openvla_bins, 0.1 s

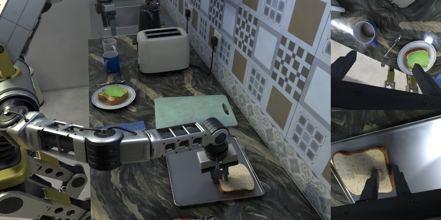R 173 216 857, 20 76 62, -97 24 1, 27. L -258 -375 1240, 1 79 61, 48 53 -70, 110. Base. Camera 718, -1 -79 -61

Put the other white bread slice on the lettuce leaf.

128 128 128 128 128 128 16 128 128 128 128 128 128 255 128 128 128
